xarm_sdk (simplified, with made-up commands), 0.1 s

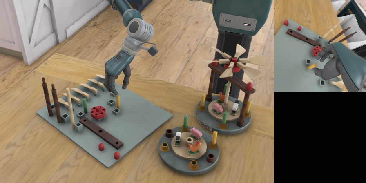R 442 -314 107, 0 1 -100, 85 -53 0, 25, tips 15 27 124, 24 67 125, 7 67 126, -10 40 66, -22 39 59. Base. Camera 1322 144 869, -72 -32 -62, -40 92 0
arm.set_servo_cartesian([441.7, -313.5, 106.6, -179.9, -0.5, 57.7])
arm.set_gripper_position(223)
arm.move_thumb(14.9, 26.7, 124.5)
arm.move_index(24.0, 66.8, 125.1)
arm.move_middle(6.6, 67.1, 125.6)
arm.move_ring(-10.0, 40.5, 65.6)
arm.move_little(-21.6, 38.9, 59.5)
base.move(0.0, 0.0, 0.0)

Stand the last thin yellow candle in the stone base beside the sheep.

arm.set_servo_cartesian([441.5, -317.9, 98.8, -179.9, 0.0, 56.3])
arm.set_gripper_position(221)
arm.move_thumb(15.5, 26.4, 124.5)
arm.move_middle(6.5, 67.1, 125.6)
arm.move_ring(-10.0, 40.6, 65.7)
arm.move_little(-21.4, 38.8, 59.5)
base.move(-0.1, -0.1, 0.0)
